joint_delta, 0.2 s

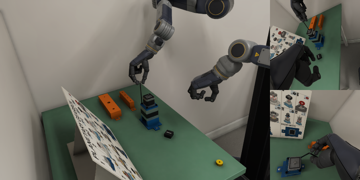R joints 59 96 -109 116 45 -61 106, 488 -230 194, 10 19 -98, 89 -46 0, 8, tips 14 36 124, 24 59 126, 6 58 125, -10 40 66, -21 39 60. L joints 42 73 -101 123 51 -58 33, 358 17 172, 0 0 -100, -58 82 0, 7, tips 17 -32 106, 18 -63 108, 7 -43 74, -10 -40 66, -21 -39 59. Torso joints 636. Base. Camera 845 539 607, -35 -81 -47, -90 44 -9

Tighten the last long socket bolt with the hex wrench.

R500500500500500500500501t500500500i500500500m500501500r500500500l500500500 L500500500500500500500501i500501500m500500500r500500500l500500499 B500500500
